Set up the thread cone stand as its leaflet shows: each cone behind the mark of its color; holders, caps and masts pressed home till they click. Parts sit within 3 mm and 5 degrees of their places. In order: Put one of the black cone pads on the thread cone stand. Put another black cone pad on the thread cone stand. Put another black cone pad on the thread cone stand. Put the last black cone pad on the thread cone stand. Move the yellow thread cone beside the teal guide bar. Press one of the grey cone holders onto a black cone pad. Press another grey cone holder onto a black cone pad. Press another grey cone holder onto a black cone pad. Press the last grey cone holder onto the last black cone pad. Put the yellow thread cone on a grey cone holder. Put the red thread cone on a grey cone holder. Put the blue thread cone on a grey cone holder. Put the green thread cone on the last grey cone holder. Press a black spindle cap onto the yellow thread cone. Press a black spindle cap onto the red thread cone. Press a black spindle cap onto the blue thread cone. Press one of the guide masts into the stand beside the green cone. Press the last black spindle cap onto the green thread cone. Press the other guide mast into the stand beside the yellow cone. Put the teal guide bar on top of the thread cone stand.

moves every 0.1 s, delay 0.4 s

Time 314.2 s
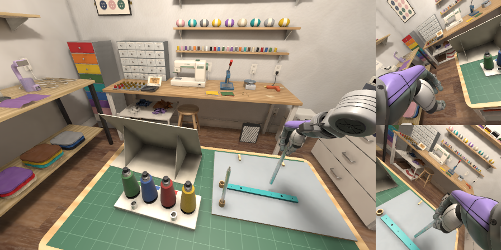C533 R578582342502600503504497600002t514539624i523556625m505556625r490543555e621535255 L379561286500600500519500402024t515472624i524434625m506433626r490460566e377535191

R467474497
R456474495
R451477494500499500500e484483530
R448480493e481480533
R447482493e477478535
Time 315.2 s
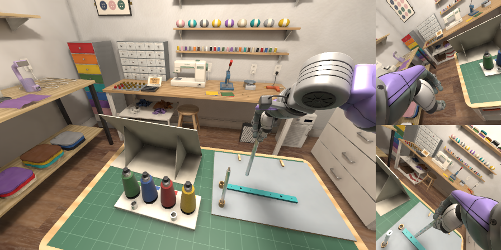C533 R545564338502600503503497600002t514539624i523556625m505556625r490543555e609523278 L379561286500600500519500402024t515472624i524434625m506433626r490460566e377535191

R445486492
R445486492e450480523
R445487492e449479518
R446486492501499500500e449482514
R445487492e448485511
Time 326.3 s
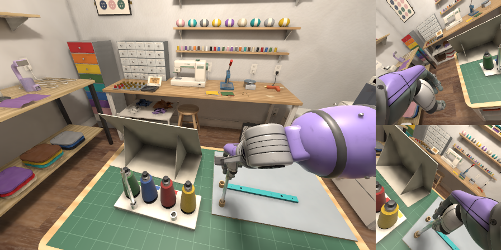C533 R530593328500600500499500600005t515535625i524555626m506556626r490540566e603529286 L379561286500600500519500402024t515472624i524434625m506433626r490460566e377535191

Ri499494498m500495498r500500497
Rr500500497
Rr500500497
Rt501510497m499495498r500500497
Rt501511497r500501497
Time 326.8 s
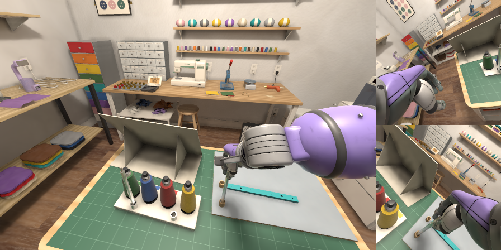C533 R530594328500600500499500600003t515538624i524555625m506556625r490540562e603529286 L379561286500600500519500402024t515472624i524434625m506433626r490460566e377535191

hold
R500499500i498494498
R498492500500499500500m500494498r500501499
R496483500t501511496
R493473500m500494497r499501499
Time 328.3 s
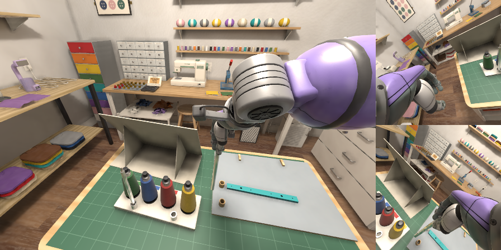C533 R517564325500600500499500600002t515538624i524554625m506555625r489543556e593514291 L379561286500600500519500402024t515472624i524434625m506433626r490460566e377535191

R472502490e469490507
R477517492e472499508
R480529494501500500500e475506510
R484542495e478516513
R489549496501500500500e481520513
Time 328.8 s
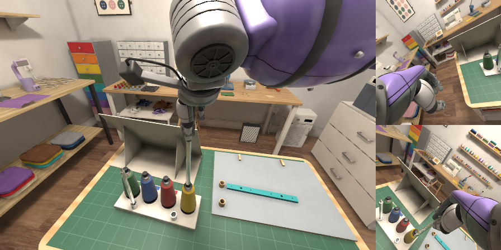C533 R496550319501600501499499600002t515538624i524554625m506555625r489543556e570501299 L379561286500600500519500402024t515472624i524434625m506433626r490460566e377535191

R494550497
R497543499501500500500
R499534499
R500523499
R500512500
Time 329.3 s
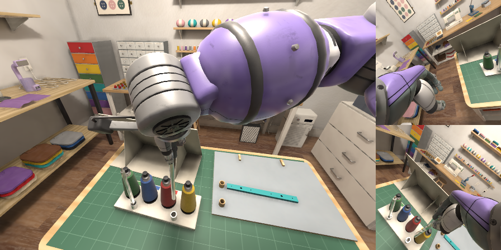C533 R487567316501600502499498600002t515538624i524554625m506555625r489543556e561507304 L379561286500600500519500402024t515472624i524434625m506433626r490460566e377535191

hold
hold
hold
hold
R500500499
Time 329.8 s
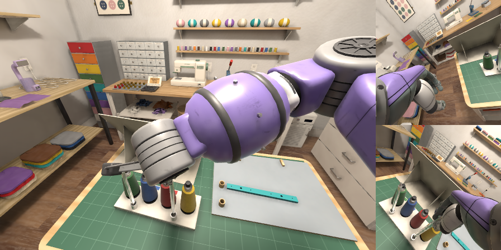C533 R487583316501600502499498600002t515538624i524554625m506555625r489543556e557516307 L379561286500600500519500402024t515472624i524434625m506433626r490460566e377535191

R499502499
R498504498
R498504498
R499504499e497500500
R500505499e497499500
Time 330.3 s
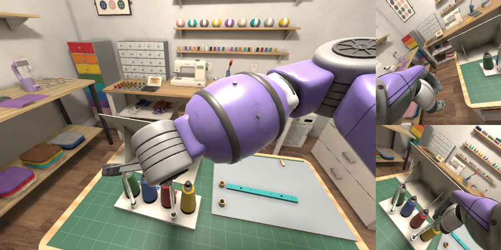C533 R487583316501600503499497600002t515538624i524554625m506555625r489543556e557516307 L379561286500600500519500402024t515472624i524434625m506433626r490460566e377535191

R500506500
R500506500
R501506501
R501505501499500500500
R501505502
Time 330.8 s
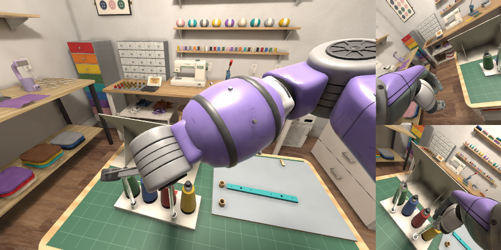C533 R486586315501600503499497600002t515538624i524554625m506555625r489543556e556516308 L379561286500600500519500402024t515472624i524434625m506433626r490460566e377535191

R501505502499500501500
R501506501
R501506501
R500505500
R500505500
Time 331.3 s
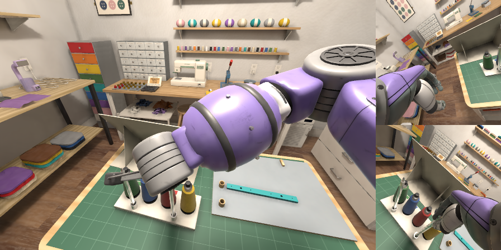C533 R486589315501600502499498600002t515538624i524554625m506555625r489543556e556519308 L379561286500600500519500402024t515472624i524434625m506433626r490460566e377535191

R500506500
R500506500
R500499500
hold
hold
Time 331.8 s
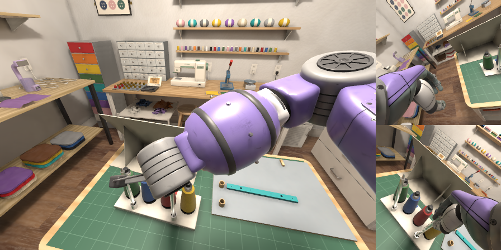C533 R486592316500600501499499600002t515538624i524554625m506555625r489543556e556521309 L379561286500600500519500402024t515472624i524434625m506433626r490460566e377535191

hold
hold
hold
R500502500t501515495m500493497
R501504500t501518493i498491497m500491496
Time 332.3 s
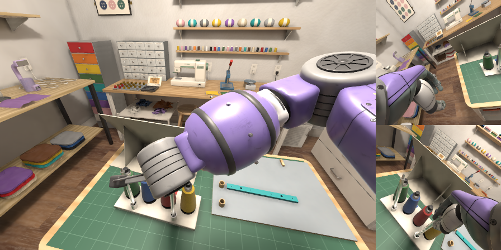C533 R486591316500600501499499600002t515538624i524554625m506556625r489543556e556521309 L379561286500600500519500402024t515472624i524434625m506433626r490460566e377535191

R501505500
R501506499499500500500t501518493
R500508499
R500509499
R501509499
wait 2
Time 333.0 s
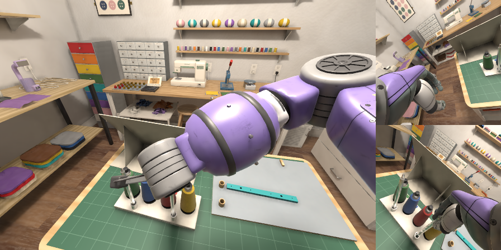C533 R486592316500600502499498600002t515538624i524554625m507555625r489543556e556521309 L379561286500600500519500402024t515472624i524434625m506433626r490460566e377535191

R500503500
R500498500
R500497500
hold
hold
R500499500t500510497i499496499m499495498
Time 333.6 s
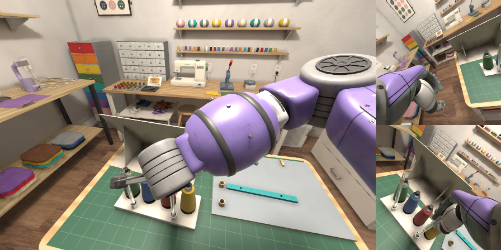C533 R486592316500600501499499600002t515538624i524554625m507555625r489543556e556521309 L379561286500600500519500402024t515472624i524434625m506433626r490460566e377535191

R500500501t500499500i500499500m500499500
Ri500501500m500501500
R501501500t500499500i500502500m500502500
Rt500499500i500503500m500503500
Rt500498500i500503500m500503500
Rt500491500i500511500m500509500r500498504
Ri499509500m500507500r500497506
Rt500496500i499506500r501497507
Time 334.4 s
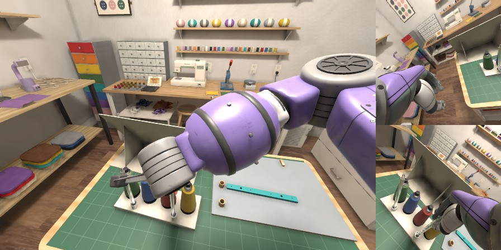C533 R487592316500600501499499600006t515535625i525556626m506557625r489543556e557521309 L379561286500600500519500402024t515472624i524434625m506433626r490460566e377535191

Rr500499505
R500499500r500500504
R500492500
R500485500
R500483500e502486497
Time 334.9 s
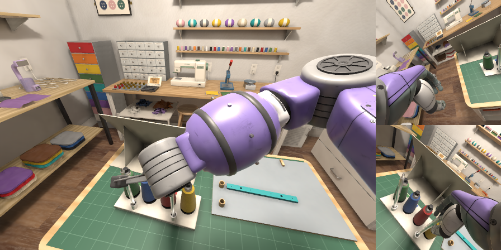C533 R487592316500600501499499600023t515527625i524566626m506565625r490540563e557521309 L379561286500600500519500402024t515472624i524434625m506433626r490460566e377535191

R500484500
R499490500
hold
hold
hold
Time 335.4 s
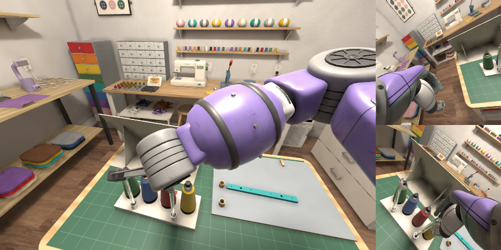C533 R487587316500600501499499600023t515528625i524566626m506565625r490540566e558518308 L379561286500600500519500402024t515472624i524434625m506433626r490460566e377535191

Rt500499500i500502500m500499499
Rt499491502i499511502m499492494
Rt499477502i497526502m499480476
Rt500467499i494532498m500479460
Rt500470496i493526495m501489464
Rt501482496m501500477
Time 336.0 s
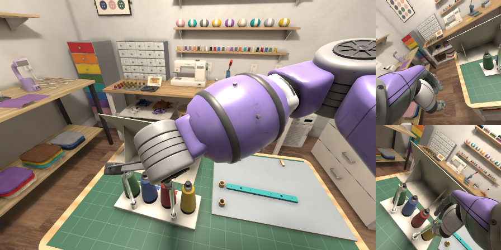C533 R486584316500600501499499600026t515526625i523570627m506563623r490540566e558516307 L379561286500600500519500402024t515472624i524434625m506433626r490460566e377535191

Rm500501490
Rm500500495
Rt500499500
hold
hold
